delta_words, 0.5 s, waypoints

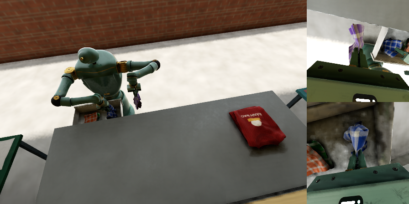R -494 1188 845, 24 97 4, 96 -24 16, 4. L -197 985 862, 0 100 0, -99 0 -14, 3. Base. Camera 1955, -3 78 62, 100 4 0

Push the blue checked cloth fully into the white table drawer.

R left 38 down 35 near 4 tipaway 2 tipright 10 open 2 L right 0 tipaway 0 close 3
